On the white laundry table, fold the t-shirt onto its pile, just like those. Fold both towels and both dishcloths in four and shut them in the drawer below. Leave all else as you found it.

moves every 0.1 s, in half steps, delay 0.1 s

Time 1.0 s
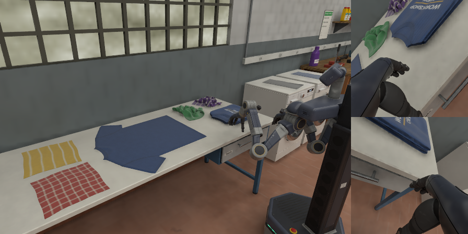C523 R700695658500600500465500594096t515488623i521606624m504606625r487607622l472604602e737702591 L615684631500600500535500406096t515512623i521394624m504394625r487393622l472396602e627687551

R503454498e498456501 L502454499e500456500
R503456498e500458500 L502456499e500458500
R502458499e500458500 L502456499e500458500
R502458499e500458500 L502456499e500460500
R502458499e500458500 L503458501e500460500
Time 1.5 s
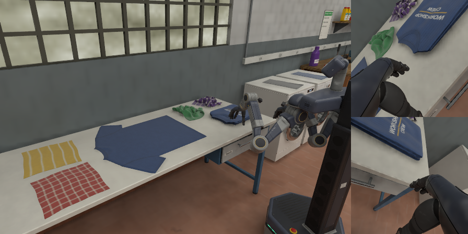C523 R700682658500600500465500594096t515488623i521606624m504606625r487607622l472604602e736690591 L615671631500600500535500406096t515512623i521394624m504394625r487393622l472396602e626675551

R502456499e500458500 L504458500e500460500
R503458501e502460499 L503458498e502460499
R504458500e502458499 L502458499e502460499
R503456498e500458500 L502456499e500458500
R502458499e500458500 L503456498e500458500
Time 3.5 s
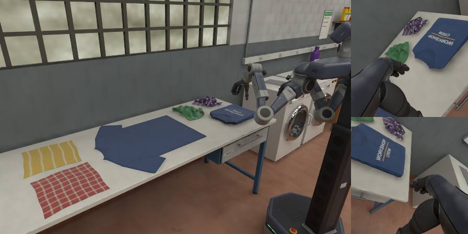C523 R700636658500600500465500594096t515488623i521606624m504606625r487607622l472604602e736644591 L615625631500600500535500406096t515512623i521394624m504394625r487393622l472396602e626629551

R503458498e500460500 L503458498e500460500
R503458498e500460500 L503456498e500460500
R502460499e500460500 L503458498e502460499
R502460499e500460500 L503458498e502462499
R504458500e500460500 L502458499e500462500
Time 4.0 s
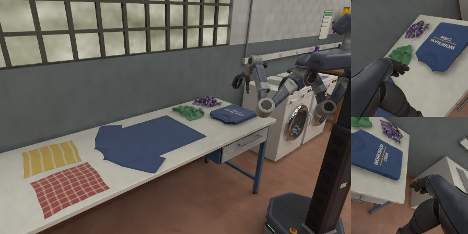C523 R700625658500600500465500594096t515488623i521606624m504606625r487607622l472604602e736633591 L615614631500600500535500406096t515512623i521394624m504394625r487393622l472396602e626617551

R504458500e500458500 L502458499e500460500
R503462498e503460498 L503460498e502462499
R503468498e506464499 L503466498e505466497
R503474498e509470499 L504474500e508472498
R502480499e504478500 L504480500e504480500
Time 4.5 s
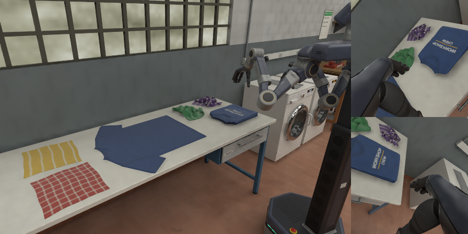C523 R700615658500600500465500594096t515488623i521606624m504606625r487607622l472604602e737622591 L615604631500600500535500406096t515512623i521394624m504394625r487393622l472396602e627607551

R502486499e500488500 L503486498e500488500
hold
L502496499
hold
hold
L490490492502486503500
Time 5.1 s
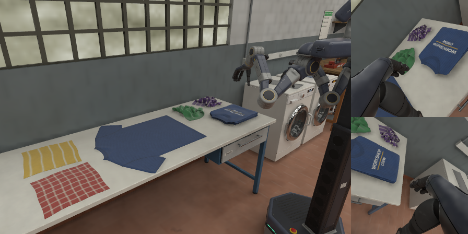C523 R700613658500600500465500594096t515488623i521606624m504606625r487607622l472604602e738619591 L615602631500600500535500406096t515512623i521394624m504394625r487393622l472396602e627604551

L477484486503470505500
L473480483501464506500
L473482483501464506500
L472482484503466505500
L472482484503466505500
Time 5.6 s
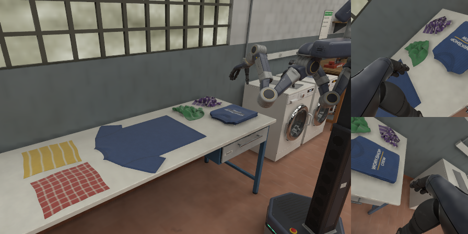C523 R700613658500600500465500594096t515488623i521606624m504606625r487607622l472604602e738619591 L608599628496600501557503418096t515512623i521394624m504394625r487393622l472396602e626602550

L473482483501466506500e491480496
L473482483501466506500e489478497
L473482483501464506500e488480500
L475482485501464506500
L473482486501466506500
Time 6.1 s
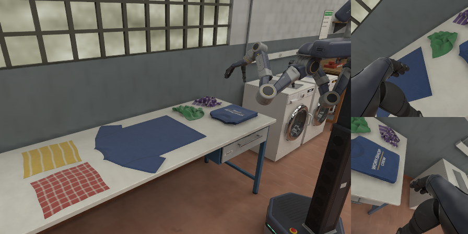C523 R700613658500600500465500594096t515488623i521606624m504606625r487607622l472604602e738619591 L600595624491600501581508442096t515512623i521394624m504394625r487393622l472396602e624597549

L473484486501466506500
L473482483501466506500
L473482483502466508500
L472482484502466508500e486476508
L472482484503466505500e486464499
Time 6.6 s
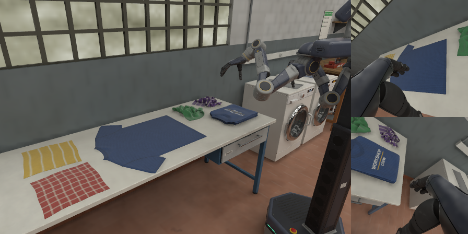C523 R700613658500600500465500594096t515488623i521606624m504606625r487607622l472604602e738619591 L591590620485599499595514472096t515512623i521394624m504394625r487393622l472396602e620592552

L475482485503466505500e486454499
L475482485501464506500e485450495
L475484485501464506500e486450497
L473482486501466506500e488456503
L472482484501466506500e489450502
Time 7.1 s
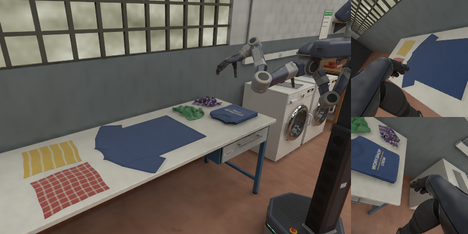C523 R700613658500600500465500594096t515488623i521606624m504606625r487607622l472604602e738619591 L582586616481598496598520505096t515512623i521394624m504394625r487393622l472396602e616580552

L472482484501466506500e492436498
L472482484503466505500e495428499
L476482487503468505500e497432499
L488488491502480503500e499460505
Le499490503
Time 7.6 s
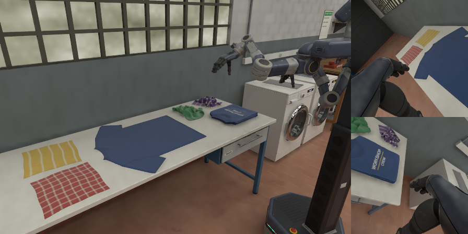C523 R700613658500600500465500594096t515488623i521606624m504606625r487607622l472604602e738619591 L574582612478597491590524537096t515512623i521394624m504394625r487393622l472396602e614563553

L503498498
hold
hold
hold
hold
L508496498
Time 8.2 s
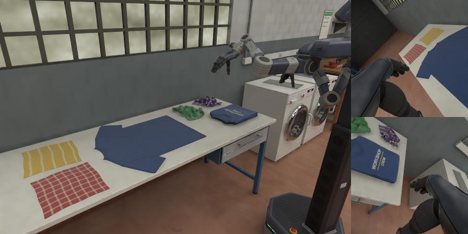C523 R700613658500600500465500594096t515488623i521606624m504606625r487607622l472604602e738619591 L573581612478597491589524539096t515512623i521394624m504394625r487393622l472396602e614562553

Le502490499
hold
hold
hold
hold
B500503501
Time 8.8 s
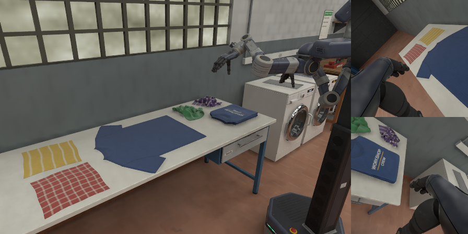C523 R700613658500600500465500594096t515488623i521606624m504606625r487607622l472604602e737619591 L574581611478597491589524539096t515512623i521394624m504394625r487393622l472396602e614560552

B499508502
B498513503
L497502495500500500500 B498517504
B498521505
B497525507
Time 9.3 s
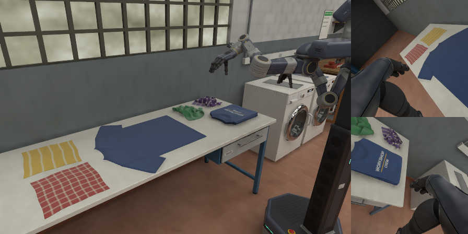C523 R693613654500600500464500593096t515488623i521606624m504606625r487607622l472604602e733619589 L568581607478597490588524540096t515512623i521394624m504394625r487393622l472396602e610561549

B496529508
L503496498 B496533508
B496537509
B495540510
B495544511
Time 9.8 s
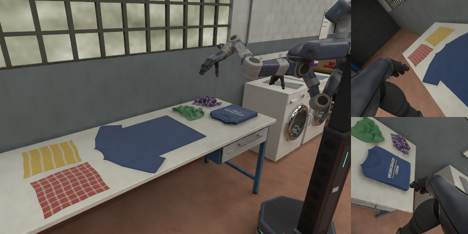C523 R675613645500600500461500592096t515488623i521606624m504606625r487607622l472604602e717619581 L551581593478597489587524543096t515512623i521394624m504394625r487393622l472396602e596561537

B495547512
B494549513
B493551513
B494554513
B494556514
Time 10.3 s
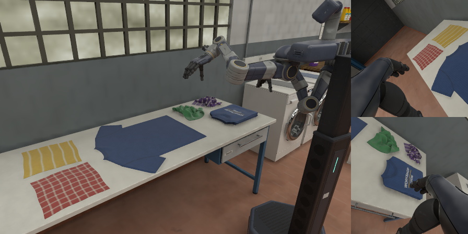C523 R648613628500600500457500590096t515488623i521606624m504606625r487607622l472604602e694619567 L526581571479597488585524547096t515512623i521394624m504394625r487393622l472396602e575561518

B493557515
B492559515
B493560515
L505498497 B493560515
B493560515
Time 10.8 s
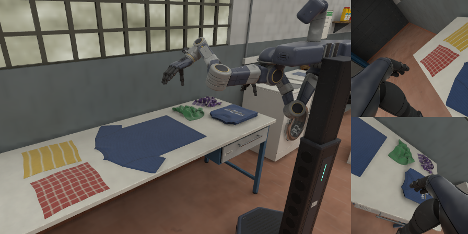C523 R616613607500600500452500587096t515488623i521606624m504606625r487607622l472604602e666619549 L498581543479597487582524552096t515512623i521394624m504394625r487393622l472396602e550560493

B492560515
B492559515
B493559515
B493558515
B493556514
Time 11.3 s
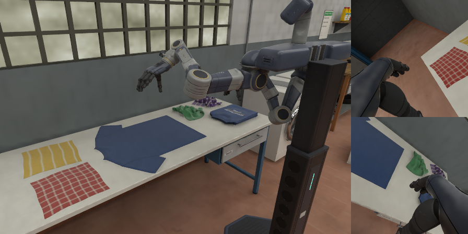C523 R585613584500600500446500584096t515488623i521606624m504606625r487607622l472604602e638619529 L471581513480597486579524556096t515512623i521394624m504394625r487393622l472396602e525560466

B493554514
B494553513
B494550513
B494547512
B495545511
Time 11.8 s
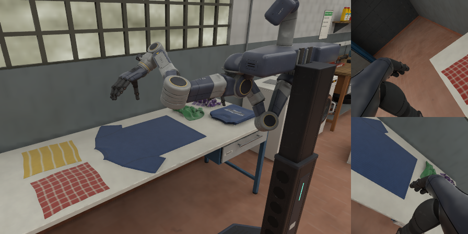C523 R559613562500600500442500582096t515488623i521606624m504606625r487607622l472604602e614619509 L448581485481597485576524560096t515512623i521394624m504394625r487393622l472396602e505560441

B495542510
B495538510
B496534509
B497530508
B497527507
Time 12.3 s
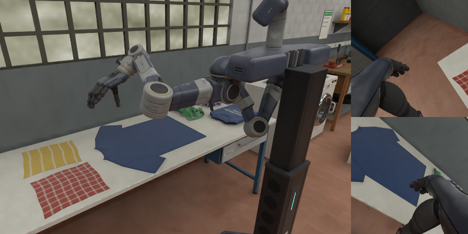C523 R540613545500600500439500579096t515488623i521606624m504606625r487607622l472604602e597619494 L433581463482597484574524563096t515512623i521394624m504394625r487393622l472396602e491560421

B497523505
B498518504
B499513504
B499509503
B499505501
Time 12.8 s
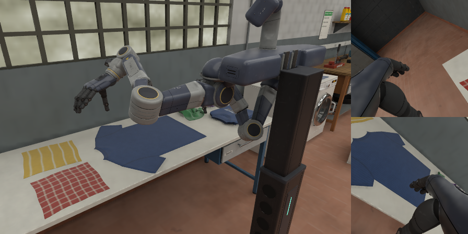C523 R532613536500600500438500578096t515488623i521606624m504606625r487607622l472604602e588619485 L426581453482597484572524565096t515512623i521394624m504394625r487393622l472396602e483560410

hold
hold
hold
hold
hold
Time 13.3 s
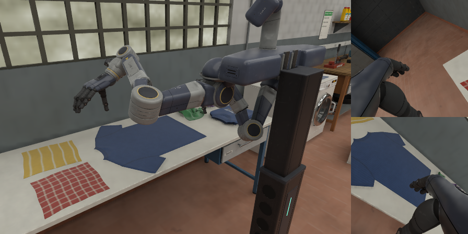C523 R531613536500600500438500578096t515488623i521606624m504606625r487607622l472604602e588619484 L426581453482597484572524565096t515512623i521394624m504394625r487393622l472396602e483560409

R510500524 L521508523501514497500e506486494
R520500551 L541518548500530496500e514470484
R524500563 L550522556500536496500e516462488
R524500563 L550522556499536494500e514464489
R522500559 L547522554500534493500e513460494
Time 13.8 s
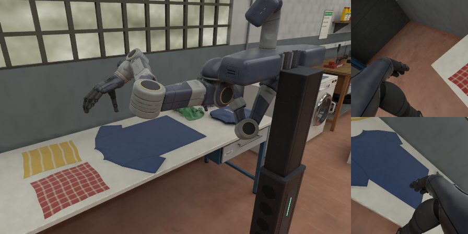C523 R535613547500600500438500578096t515488623i521606624m504606625r487607622l472604602e584619487 L433585463482598487585522547096t515512623i521394624m504394625r487393622l472396602e485555407

R519500559 L546524552500534493500e508474498
R519500559 L546524552500534493500e498500501
R522500559 L545522555500536493500e493510504
R522500559 L545522555501536495500e492512510
R522500559 L547522554501534495500
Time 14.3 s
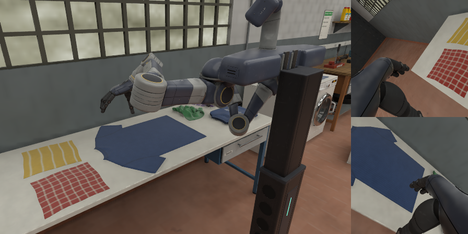C523 R540613563500600500438500578096t515488623i521606624m504606625r487607622l472604602e577617495 L445592478485599492597516516096t515512623i521394624m504394625r487393622l472396602e486550408

R522500559 L547522554501534495500
R522500559 L547522554499534494500
R520500560 L545524555499534494500e483512518
R520500560 L545524555501536495500e487510517
R522500559 L547522554501536495500e484526519
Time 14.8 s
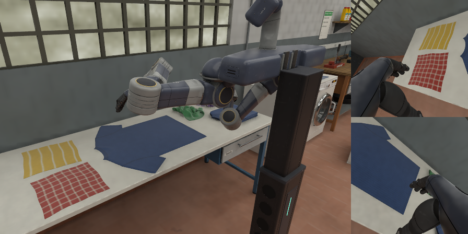C523 R545613580500600500437501578096t515488623i521606624m504606625r487607622l472604602e570614506 L457599493488599496598511483096t515512623i521394624m504394625r487393622l472396602e482554412

R522500559 L547522554500534493500e478536530
R522500559 L545522555500534493500e479528531
R521500557 L544522553500534496500e482518528
R521500557 L546522552500534496500e482520528
R522500559 L547524554500536493500e484518531
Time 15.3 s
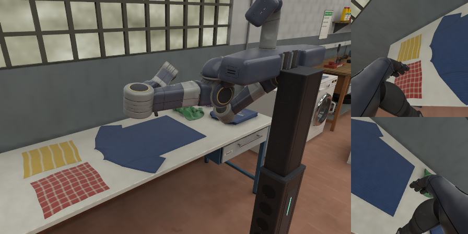C523 R550614597500600500437501578096t515488623i521606624m504606625r487607622l472604602e565610518 L469606508493600499587506452096t515512623i521394624m504394625r487393622l472396602e476561419

R522500559 L545524555500536493500
R522500559 L545522555501534495500
R520498560 L545522555501534495500
R520500556 L543522551500532496500e484514540
R513500532 L528512530501520497500
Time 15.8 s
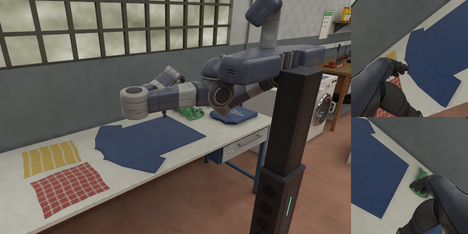C523 R555614614500600500438501578096t515488623i521606624m504606625r487607622l472604602e563606533 L481613524499600500567501425096t515512623i521394624m504394625r487393622l472396602e472566429

R508498509 L512502509
hold
hold
hold
hold
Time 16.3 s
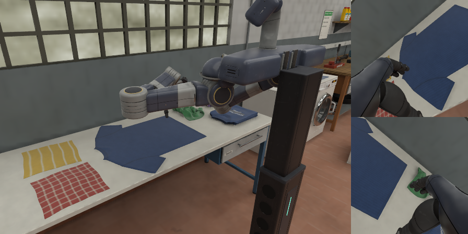C523 R556614616500600500438500578096t515488623i521606624m504606625r487607622l472604602e563605536 L484614526500600501562501422096t515512623i521394624m504394625r487393622l472396602e471567432

L501500502
L501500502
R504500500
hold
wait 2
R504502500 L503500501
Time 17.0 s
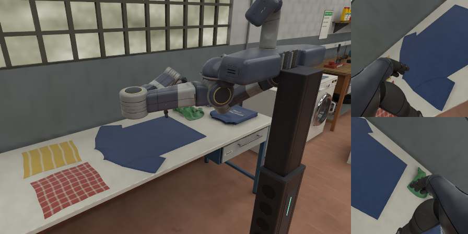C523 R556614616500600500438500578096t515488623i521606624m504606625r487607622l472604602e563605536 L483614526500600501562501422096t515512623i521394624m504394625r487393622l472396602e471567432

R504508500e496506500 L503508501e498508504
R502518499e496516500 L503518498e499518503
R502528499e498528501 L503528498e499530503
R502538499e500536500 L502536499e499538503
R504546500e502544499 L503544501e499546503
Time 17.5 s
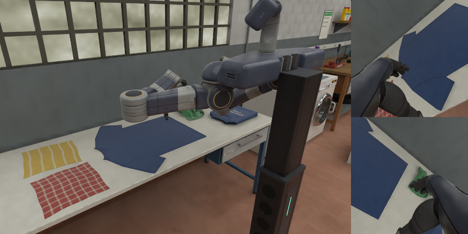C523 R556618616500600500438500578096t515488623i521606624m504606625r487607622l472604602e563609536 L483618526500600500563501422096t515512623i521394624m504394625r487393622l472396602e471571432

R504550500e503546498 L503548501e499548503
R504544500e502542499 L504544500e499544503
R502538499e500540500 L503538498e499540503
R502538499e501540502 L503538498e499540503
R503540498e500540500 L502540499e499540503
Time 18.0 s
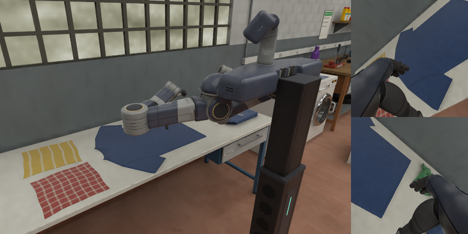C523 R556631616500600500438500578096t515488623i521606624m504606625r487607622l472604602e563621535 L483631527500600501562500422096t515512623i521394624m504394625r487393622l472396602e471583432

R504538500e498538501 L502538499e498538504
R503538501e499540503 L502538499e498540504
R503540501e501542502 L503540501e498542504
R502540499e500540500 L504538500e498540504
R502540499e500540500 L503538498e499540503
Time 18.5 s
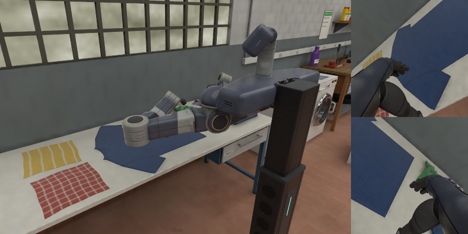C523 R556642616500600500438500578096t515488623i521606624m504606625r487607622l472604602e563632535 L483642527500600500563500422096t515512623i521394624m504394625r487393622l472396602e471595432

R503540498e500540500 L502538499e499542503
R504540500e501540502 L503540501e499542503
R503536501e499538503 L503536501e498538504
R503538501e499538503 L503538498e499540503
R502540499e500540500 L503540498e499542503
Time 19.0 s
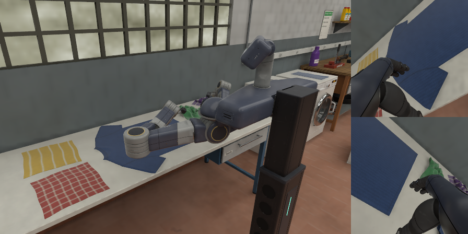C523 R556653616500600500438500578096t515488623i521606624m504606625r487607622l472604602e563643535 L483653527500600501562500422096t515512623i521394624m504394625r487393622l472396602e471606432

R503540498e500540500 L502538499e499540503
R503538498e498540501 L503538501e498540504
R503540501e499540503 L503538501e498542504
R503536501e499538503 L503536501e499540503
R503528501e498532504 L502528499e499532503
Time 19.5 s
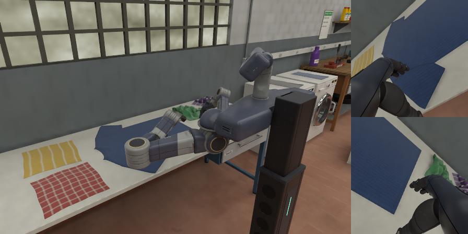C523 R556665616500600500438500578096t515488623i521606624m504606625r487607622l472604602e563655535 L483665527500600500563500422096t515512623i521394624m504394625r487393622l472396602e471617432

R502518499e496522505 L503518498e499522503
R503508498 Le500512504
hold
hold
hold
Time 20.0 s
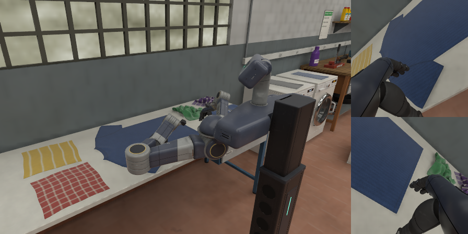C523 R556669616500600500438500578096t515488623i521606624m504606625r487607622l472604602e562659536 L483669526500600500563501422096t515512623i521394624m504394625r487393622l472396602e471622432

hold
R499510503t500502500i500499500r500497500l500498501 L498508501t500498500i500501500m500501500r500503500l500502501
R497518507t500509502i500496501m500497500r500495500l500496502 L495518503t500491502i500504501m500503500r500505500l500504502
R496522509t500504501i500496501m500495500l500497502 L492522502t500496501i500504501m500505500l500503502
R496520509t500504501i500494501m500495500r500495500 L492520502t500490502i500507502m500502500r500505500l500503502
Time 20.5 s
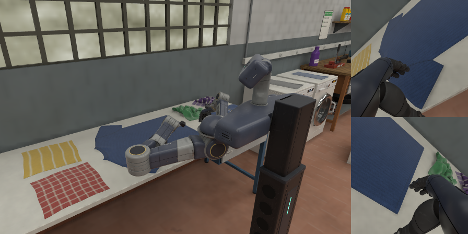C523 R555672617500600500438500578096t515493624i521603625m504605625r488603622l472601604e563660535 L482672527500600501562500422096t515507624i521397625m504396625r488397622l472399604e471624432

R496520509m500495500 L494520501t500498500i500504500m500503500r500503500l500499499
R498520508t500508501i500496501m500499500r500495500l500496502 L494520501t500496500i500502500m500501500r500505500l500504502
R498522508t500520502i500492502m500496501 L495520503t500487501i500506501m500505500
R495522508t500503499i500497499m500495500r500495500 L495520503t500497500i500504500m500505500r500505500l500504502
R495520508t500498499i500500499l500497501 L495520503t500500499m500505500
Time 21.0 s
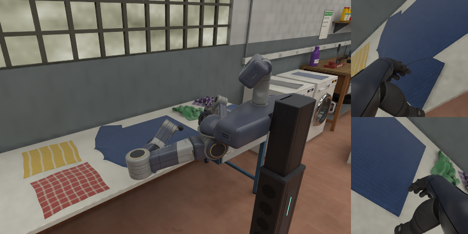C523 R554678620500600500438500578074t515506626i521593627m504598626r488596622l472598606e565663535 L480678528500600500562500422078t515496626i521405626m504401625r488403622l472404606e471627431

R498520508t500496498i500502498m500496499r500495500 L492520502t500502499m500505500r500505500l500504502e499502503
R498520508i500497500m500495500 L494520501499500498500t500499499i500502499m500505500l500503501e499504503
R496520509t500504500i500495500m500495500r500495500l501495502 L494518501t500496500i500503500m500505500r500505500l500504501
R496520509501500502500i500495500m500495500 L495518503i500504500m500505500
R497520507t500505500i500496500m500495500r500495500l500493502 L492520502t500495500i500505500m500505500r500505500l500504501
